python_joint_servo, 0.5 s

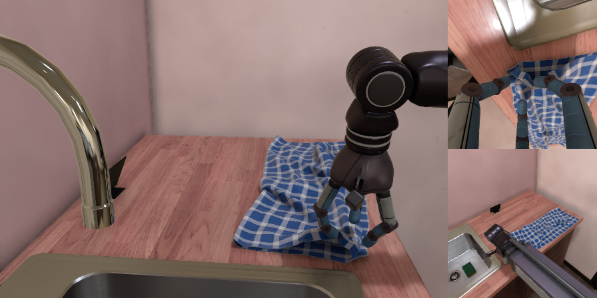R joints 44 10 10 -12 -90 50, 345 -359 46, -15 -15 -98, -6 -99 16, 45, tips 0 -30 147, 26 15 147, -26 15 146. Torso joints 716. Camera 896 -37 369, -63 -71 -30, -75 66 -1
arm.servo_j([0.771, 0.010, 0.010, -0.213, -1.568, 0.867])
arm.gripper.move(0.045)
arm.move_thumb(0.000, -0.030, 0.147)
arm.move_index(0.026, 0.015, 0.147)
arm.move_middle(-0.026, 0.015, 0.146)
torso.move(0.716)

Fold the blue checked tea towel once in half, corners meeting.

arm.move_thumb(0.000, -0.031, 0.147)
arm.move_index(0.027, 0.015, 0.147)
arm.move_middle(-0.027, 0.016, 0.147)
torso.move(0.746)
